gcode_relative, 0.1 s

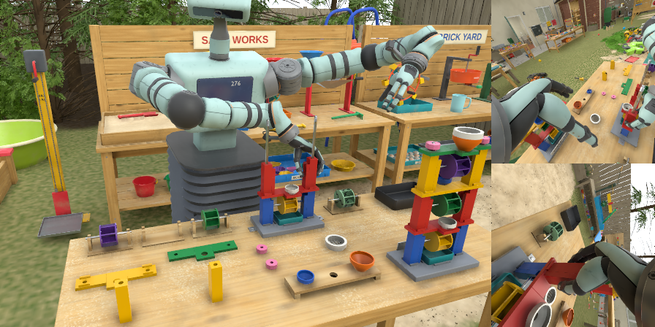R 382 176 160, 45 -4 -89, 9 100 0, 34, tips 13 16 105, 18 62 106, 5 62 106. L 476 334 381, -27 -42 -87, -84 54 0, 81, tips 13 10 103, 18 -89 104, 3 -90 105. Base. Camera 1275 -373 594, -87 34 -37, 36 93 1

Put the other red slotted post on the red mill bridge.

T1 G91 G1 X-5.7 Y-0.4 Z10.3 A0.0 B0.0 C0.0 S49.1
T1 M100 (thumb) 0.0 -4.0 -0.5
T1 M100 (index) 0.0 4.1 -0.4
T1 M100 (middle) -0.5 3.7 -0.5
